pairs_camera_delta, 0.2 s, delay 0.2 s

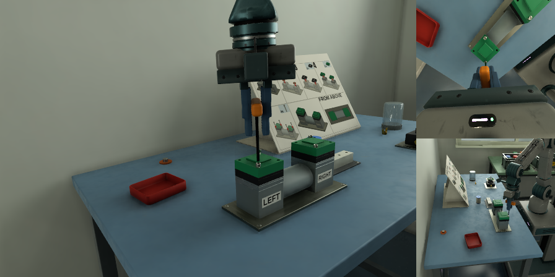R 77 -18 461, 8 96 26, 99 -4 -14, 15. Base. Camera 275, -6 -96 -26

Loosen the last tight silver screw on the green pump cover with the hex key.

position x=+1 y=-1 z=+0 rotation rx=+4.0 ry=+48.5 rz=+14.0 grip=-15 | base forward=+0 left=+0 turn_left=+0.0
